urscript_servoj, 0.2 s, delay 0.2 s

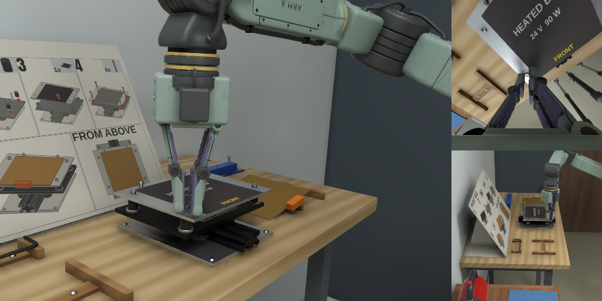R joints -33 113 -89 82 -68 94 120, 356 547 86, 0 1 -100, -6 -100 -1, 7. Torso joints 584. Base. Camera -159 628 259, 95 -24 -21, -23 -97 5
servoj([-0.5753, 1.9652, -1.5450, 1.4377, -1.1871, 1.6416, 2.0883])
rq_move(240)
set_torso([0.584])
set_base([0.000, 0.000, 0.0000])

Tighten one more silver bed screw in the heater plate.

servoj([-0.5694, 1.9024, -1.4738, 1.4485, -1.2503, 1.7038, 1.3721])
rq_move(228)
set_base([0.000, 0.000, -0.0001])
